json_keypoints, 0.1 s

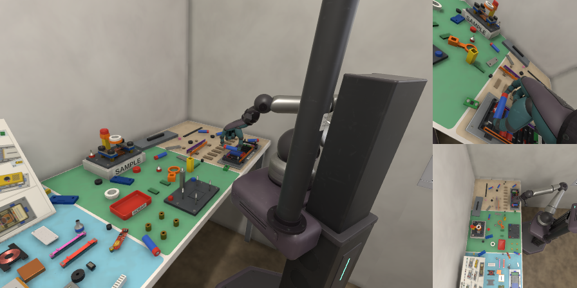R 412 -25 85, 0 0 -100, 84 54 0, 41, tips 15 9 125, 14 84 125, 6 45 63, -10 43 56, -22 42 50. Base. Camera -301 518 487, 77 -50 -41, -52 -85 6
{"arm": {"points": [411.8, -25.4, 205.0, 386.3, -41.4, 84.9, 437.5, -8.8, 85.1], "thumb": [14.6, 8.7, 124.6], "index": [14.5, 83.9, 125.3], "middle": [6.0, 44.8, 62.7], "ring": [-10.0, 42.9, 55.9], "little": [-21.9, 41.9, 50.4]}, "base": [0.0, 0.0, 0.000]}

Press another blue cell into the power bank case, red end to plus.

{"arm": {"points": [408.7, -44.2, 178.8, 389.1, -55.7, 58.8, 428.2, -32.6, 58.8], "thumb": [14.2, 19.8, 124.5], "index": [16.2, 73.8, 124.7], "middle": [6.0, 44.8, 62.2], "ring": [-10.2, 42.7, 55.9], "little": [-21.3, 41.5, 50.7]}, "base": [0.0, -0.1, 0.000]}
